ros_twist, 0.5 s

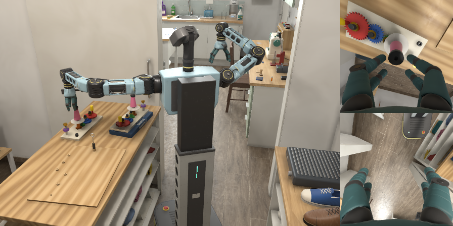R 392 -329 396, 0 0 -100, 0 100 0, 112, tips 19 -66 131, 19 66 131, -19 66 131, -19 -66 131. L 337 680 177, 0 0 -100, -100 9 0, 42, tips 19 29 132, 19 -29 132, -19 -28 131, -19 28 131. Base. Camera -1524 480 979, 88 -21 -43, -23 -97 -1

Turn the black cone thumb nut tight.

right_twist: {linear: {x: 0.000, y: 0.000, z: 0.000}, angular: {x: 0.00, y: 0.00, z: 0.00}}
right_gripper: {position: 0.112}
right_thumb: {thumb_x: 0.000, thumb_y: 0.000, thumb_z: 0.000}
right_index: {index_x: 0.000, index_y: 0.000, index_z: 0.000}
right_middle: {middle_x: 0.000, middle_y: 0.000, middle_z: 0.000}
right_ring: {ring_x: 0.000, ring_y: 0.000, ring_z: 0.000}
left_twist: {linear: {x: -0.003, y: 0.001, z: 0.000}, angular: {x: 0.00, y: 0.01, z: 0.14}}
left_gripper: {position: 0.041}
left_thumb: {thumb_x: 0.000, thumb_y: 0.000, thumb_z: 0.000}
left_index: {index_x: 0.000, index_y: 0.000, index_z: 0.000}
left_middle: {middle_x: 0.000, middle_y: 0.000, middle_z: 0.000}
left_ring: {ring_x: 0.000, ring_y: 0.000, ring_z: 0.000}
cmd_vel: {linear: {x: 0.000, y: 0.000}, angular: {z: 0.000}}
